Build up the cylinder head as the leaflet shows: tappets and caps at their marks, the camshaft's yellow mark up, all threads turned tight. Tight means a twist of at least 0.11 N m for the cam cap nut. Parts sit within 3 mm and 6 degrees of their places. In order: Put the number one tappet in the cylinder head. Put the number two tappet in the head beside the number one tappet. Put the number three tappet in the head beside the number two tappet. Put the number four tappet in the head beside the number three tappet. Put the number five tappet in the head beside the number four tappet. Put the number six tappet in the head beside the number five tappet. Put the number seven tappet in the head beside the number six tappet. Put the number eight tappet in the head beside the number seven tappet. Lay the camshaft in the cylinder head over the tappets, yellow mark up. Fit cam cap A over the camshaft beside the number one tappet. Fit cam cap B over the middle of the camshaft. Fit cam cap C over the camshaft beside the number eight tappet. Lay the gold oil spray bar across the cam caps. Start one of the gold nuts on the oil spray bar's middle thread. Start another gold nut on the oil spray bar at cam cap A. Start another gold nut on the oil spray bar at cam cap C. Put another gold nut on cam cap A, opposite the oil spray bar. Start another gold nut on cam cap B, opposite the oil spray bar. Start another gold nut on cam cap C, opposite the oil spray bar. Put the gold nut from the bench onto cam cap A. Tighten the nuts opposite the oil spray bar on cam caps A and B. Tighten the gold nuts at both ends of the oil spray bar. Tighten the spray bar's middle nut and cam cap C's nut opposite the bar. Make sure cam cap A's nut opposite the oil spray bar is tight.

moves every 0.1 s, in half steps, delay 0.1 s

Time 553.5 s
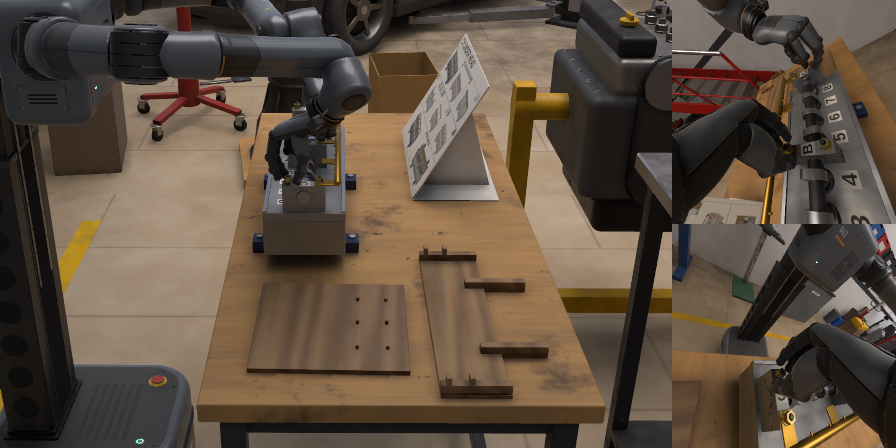C527 R481670637495600504422494562020t517528624i525566625m506565625r487540567e423603601 L494669690504600494450507587020t517472624i525435624m506435625r487460566e438618794

R500500500500538498500 L500500498500434500500
R498500500502540500500 L499500496500426500500
R497498496502540500500 L499500496500414500500
R498500498500538500500 L499500496500406500500
R498500500500538500500e467486480 L501500496500400498500
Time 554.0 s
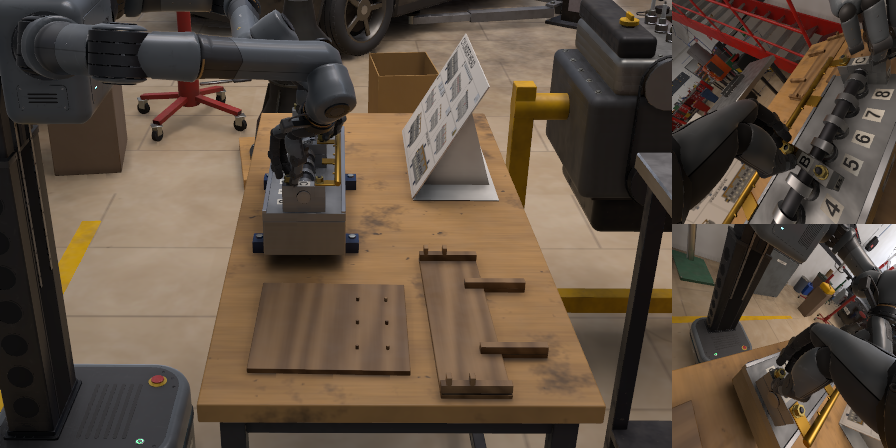C527 R481670637497600505450494586020t517528624i525566625m506565625r487540567e415601595 L494669690506600497406507534020t517472624i525435624m506435625r487460566e441624786

R498500500500540500500 L504500497500396498500
R500500500502540500500 L504500497502394500500e520512390
R498502498502536500500 L499500496502402502500e513498395
R498500498500522498500 L497500496502438500500
hold
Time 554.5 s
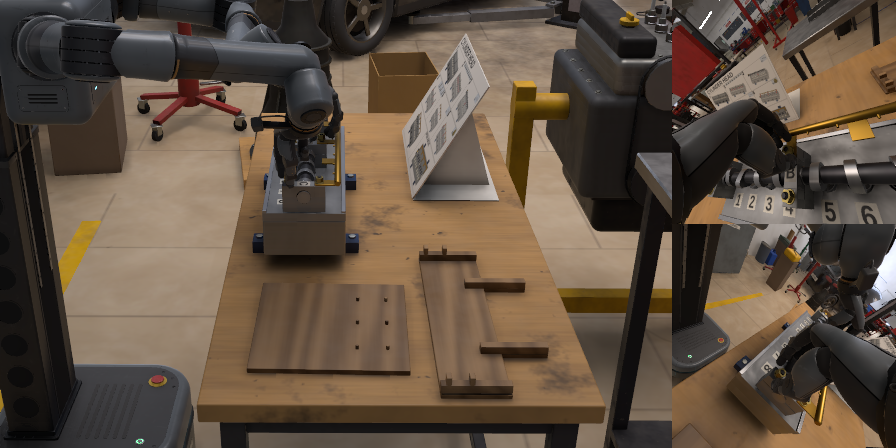C527 R481670637499600507483493598020t517528624i525566625m506565625r487540567e407599590 L495669689507600503416507447020t517472624i525435624m506435625r487460566e445626762

R501498504500500500500 L501500504500496502500
hold
hold
hold
hold
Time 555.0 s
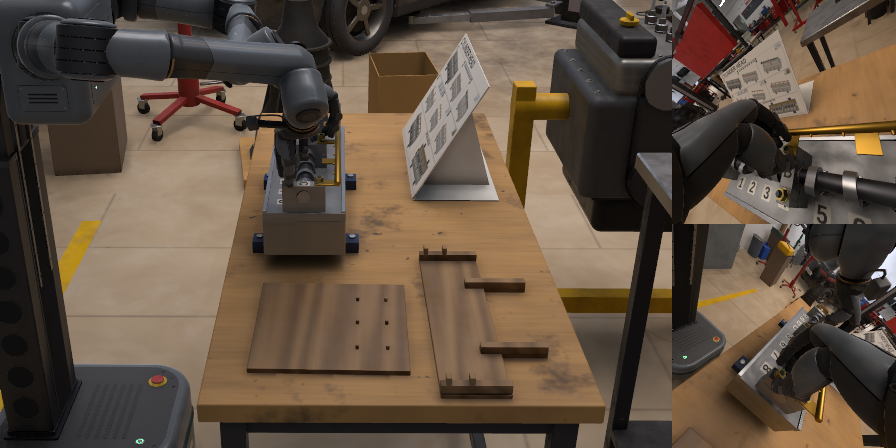C527 R481670637500600506484494598020t517528624i525566625m506565625r487540567e407599591 L495669690506600503418507443020t517472624i525435624m506435625r487460566e445626762

R498500498 L498498498
R498500498 L498498498
hold
R500500498
hold
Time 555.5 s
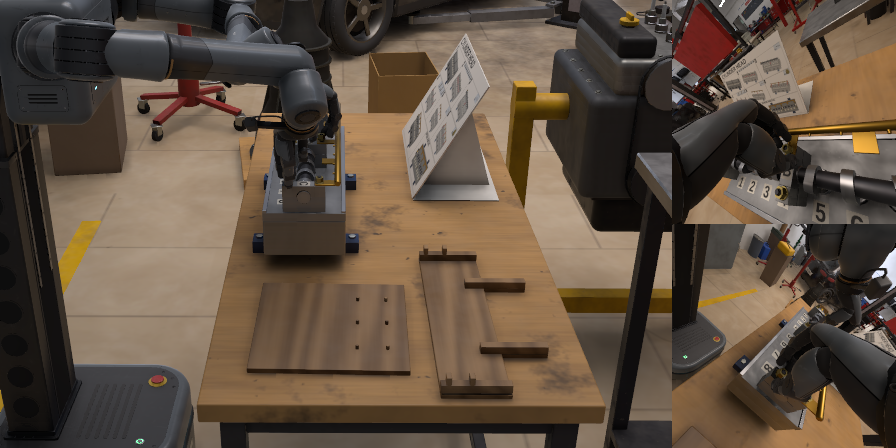C527 R480670637500600507484494598020t517528624i525566625m506565625r487540567e407599590 L494669689506600503418507443020t517472624i525435624m506435625r487460566e445626761

hold
R498498502500502500500t500504500i500496500m500496500 L500500502500502500500t499496500i500502500m500504500
R498498502500506500500t500506500i499494500m500495500 L500500502500506500500t499494500i500504500m500505500
R500498500500508500500i499494500m500495500 L500500502500508500500i500504500m500505500
R500500500500506500500m500498500 L498500500500508500500t500495500i500504500m500505500
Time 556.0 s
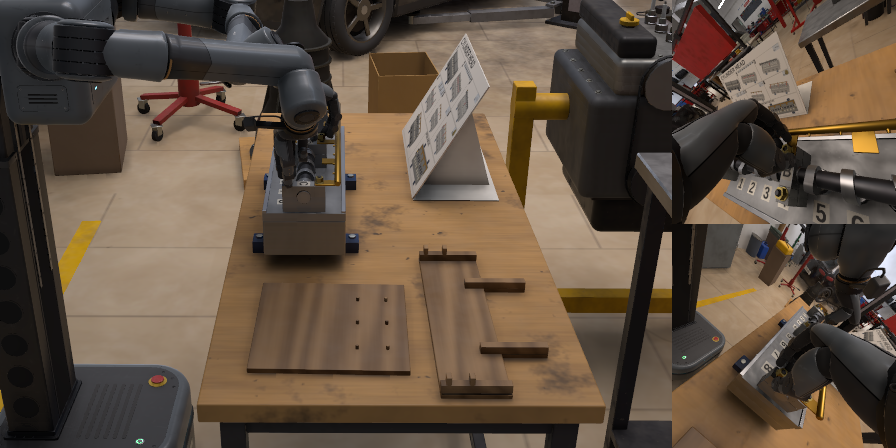C527 R480670637500600507487493599012t517532624i525561625m506561625r487540567e406598590 L495669689506600503416507446013t517468624i525437624m506439625r487460566e445626762

R500500500500508500500t500507497i500497498m500496498r500500499 L498500500500508500500i500504500
R500500500500512500500t501515494i500493497m500493496r500500497 L500500500500510500500t500499499i500501500m500501499e500490512
R498500500500520500500t501515494m500492496 L498500500500520500500t501492497i500503499m500503498r500500499
R498498500500534500500t502516494i499492497m500491496r500500497 L498498500500534500500t502486495i500505498m500506497r500500497
R498498500500560498500t503521491i499489496m500489495r500500497 L498498500500560500500t501488496
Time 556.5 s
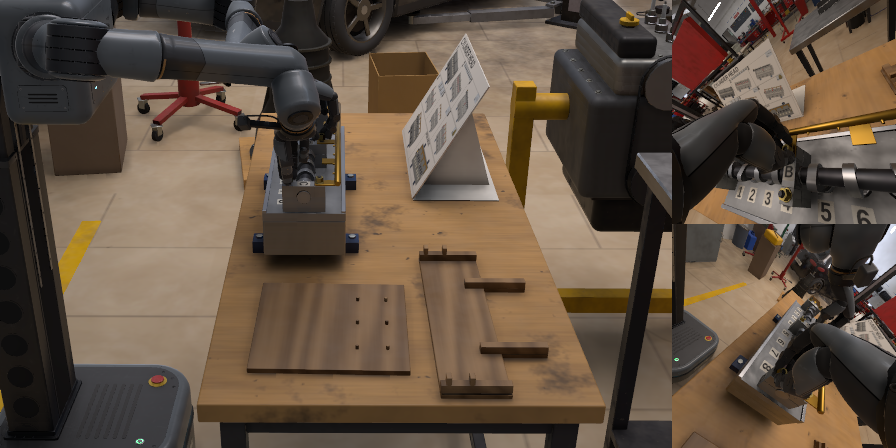C527 R480670637501600507501493600004t517538622i525558624m506559624r487540564e402597588 L494669689507600503410507458006t517463623i525440624m506441624r487460566e445624768

R498498500498582498500t504522490i499488495m500488494r500500497 L498498502500582500500t501486495i500506498m500507497r500500497
R498498500500582498500t504523490r500500497 L498498502500582500500t502484494m500508496r500500497e482486583
R498498500502568500500i499487495m500488494r500500497 L500498500498568500500t502483493i499507497m500510495r500500497
R500498500502556500500m500487494 L500498500498556500500t501483493i499508497r500500497
R500498500500548500500t503521491m500488494r500501498 L500498500500548500500r500500497
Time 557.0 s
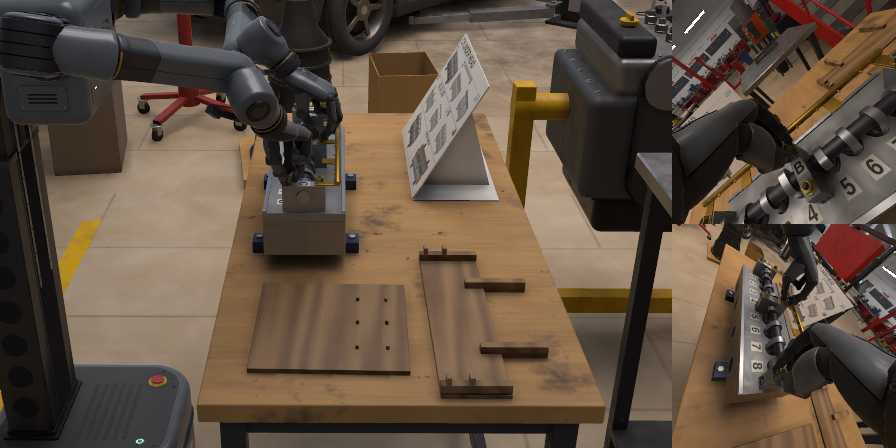C527 R480670637505600505558493581003t517539622i524558624m506558624r487540560e387595584 L494669690507600499402507517004t517462623i525441624m506442624r487460561e442622784

R500498500500544500500t503520492i499489496m500489495r500501498 L500498498500544500500t501482493
R502498500500542500500t503518493m500490495 L500498498498540500500m500511495r500499498e489488527
R502498500500542500500t503517493i499490496m500491495r500501499 L500498498498540500500
R500498500500542500500t503516494i499491497m500492496 L500498498500542500500
R500498500502546500500t502515494i499492497r500501499 L500498498500546500500t502483494m500510495r500499499
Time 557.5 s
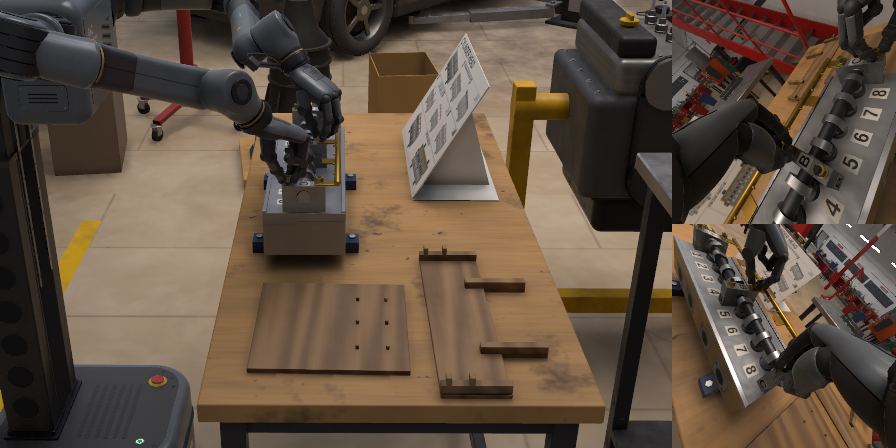C527 R480670637507600502588493547003t517538622i524557624m506558624r487542557e381595583 L494669690506600495420508559004t517462623i525441624m506441625r487459558e439619793

R502498500502552498500t502514495 L500498498500550500500
R502498500500556498500m500493496 L500498500500554500500
R502498500500556500500t502513495 L500498500500556502500t502484494i500506498r500499499
R502498500502556500500e532496508 L500500498500556502500t501485494m500509495
R502498500500556498500 L500500498500556500500t501486495i500505498m500509496
